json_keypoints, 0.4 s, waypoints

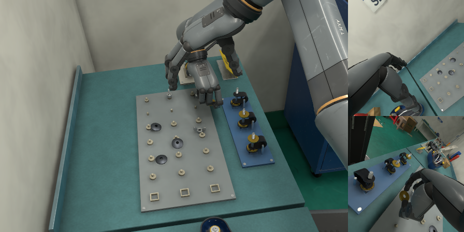R 478 -193 55, 3 1 -100, -32 95 0, 12, tips 17 26 108, 26 65 110, 6 44 66, -13 41 59. L 497 91 369, 0 0 -100, -100 0 0, 96, tips 17 13 122, 29 -106 123, 6 -107 125, -18 -107 121. Camera 516 642 753, 7 -75 -66, -100 -1 -8
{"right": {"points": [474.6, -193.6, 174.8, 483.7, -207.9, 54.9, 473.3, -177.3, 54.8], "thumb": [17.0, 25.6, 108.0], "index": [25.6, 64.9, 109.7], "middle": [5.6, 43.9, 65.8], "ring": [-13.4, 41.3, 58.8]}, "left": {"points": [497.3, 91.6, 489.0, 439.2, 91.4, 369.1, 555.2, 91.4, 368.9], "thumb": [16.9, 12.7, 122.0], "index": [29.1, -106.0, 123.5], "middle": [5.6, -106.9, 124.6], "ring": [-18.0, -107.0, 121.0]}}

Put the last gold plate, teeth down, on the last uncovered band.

{"right": {"points": [420.8, -225.8, 200.0, 429.9, -233.7, 80.2, 430.5, -213.7, 80.6], "thumb": [17.4, 28.4, 106.6], "index": [25.6, 60.0, 107.8], "middle": [5.6, 43.9, 65.7], "ring": [-13.2, 41.4, 58.7]}, "left": {"points": [497.1, 91.7, 488.8, 439.1, 91.7, 368.8, 555.1, 91.7, 368.8]}}
